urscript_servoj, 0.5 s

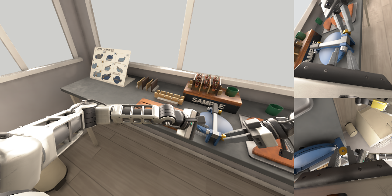R joints 58 42 -57 73 -65 81 122, 497 -148 61, -13 77 -62, -96 7 29, 24. L joints 61 29 -79 100 -128 33 -37, 502 -63 59, 43 -74 -52, -74 5 -67, 26. Torso joints 406. Base. Head 24 34. Camera 120 36 438, 75 34 -56, 41 -91 0
servoj([1.0164, 0.7259, -0.9944, 1.2723, -1.1369, 1.4109, 2.1370]) # right
rq_move(199) # right
servoj([1.0681, 0.5101, -1.3758, 1.7401, -2.2320, 0.5775, -0.6490]) # left
rq_move(194) # left
set_torso([0.406])
set_base([0.000, 0.000, 0.0000])
set_head([0.4238, 0.5977])

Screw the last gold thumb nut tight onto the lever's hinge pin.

servoj([0.7076, 1.0006, -0.8979, 1.8281, -1.4833, 0.6845, 1.7833]) # right
rq_move(255) # right
servoj([1.2033, 0.2745, -1.2609, 1.1694, -1.3041, 1.1660, -0.8799]) # left
set_base([0.000, 0.000, 0.0004])
